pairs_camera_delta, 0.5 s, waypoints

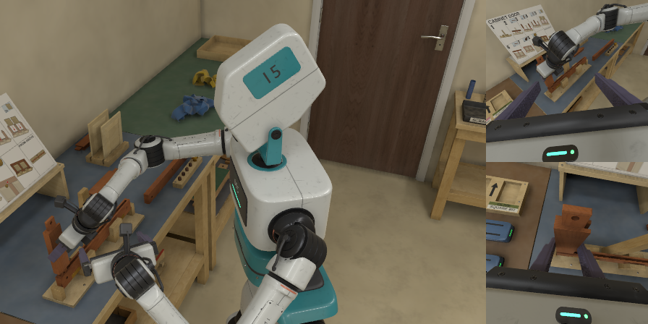R -524 252 1407, -60 52 60, 33 -53 79, 50. L -316 201 1189, -41 -10 90, 89 -23 38, 128. Base. Camera 1194, 2 -83 -56

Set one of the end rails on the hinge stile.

R: position x=+0 y=+10 z=+7 rotation rx=+0.0 ry=+0.0 rz=+0.0 grip=-10 | L: position x=+0 y=+0 z=+0 | base forward=+0 left=+0 turn_left=+0.0
